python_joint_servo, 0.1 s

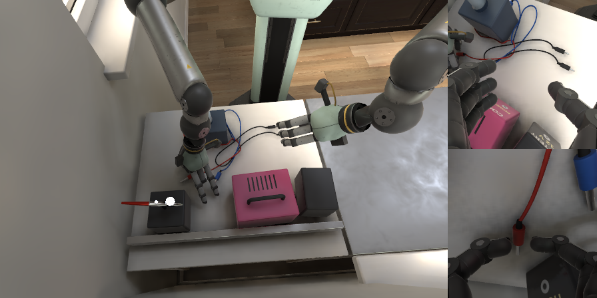R joints 100 26 -121 73 -65 -1 91, 687 -259 775, 24 -16 -96, 67 74 4, 19, tips 0 -21 127, 23 101 131, 0 16 128, -23 100 131. L joints 105 22 -105 68 -69 53 91, 587 30 955, -29 -57 -77, -63 72 -29, 60, tips 0 40 145, 23 -38 146, 0 -38 147, -23 -38 147. Torso joints 620. Base. Camera 940 -75 1470, -46 -12 -88, -15 99 -6
right.servo_j([1.739, 0.449, -2.106, 1.280, -1.129, -0.021, 1.592])
right.gripper.move(0.019)
right.move_thumb(0.000, -0.021, 0.127)
right.move_index(0.023, 0.101, 0.131)
right.move_middle(0.000, 0.016, 0.128)
right.move_ring(-0.023, 0.100, 0.131)
left.servo_j([1.829, 0.383, -1.824, 1.179, -1.198, 0.928, 1.586])
left.gripper.move(0.060)
left.move_thumb(0.000, 0.040, 0.145)
left.move_index(0.023, -0.038, 0.146)
left.move_middle(0.000, -0.038, 0.147)
left.move_ring(-0.023, -0.038, 0.147)
torso.move(0.620)
base.move(0.000, 0.000, 0.000)

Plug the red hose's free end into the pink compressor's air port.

right.servo_j([1.726, 0.445, -2.105, 1.271, -1.128, -0.027, 1.606])
right.gripper.move(0.026)
right.move_thumb(0.000, -0.022, 0.130)
right.move_index(0.023, 0.103, 0.129)
right.move_middle(0.000, 0.021, 0.131)
right.move_ring(-0.023, 0.103, 0.129)
left.move_index(0.023, -0.037, 0.146)
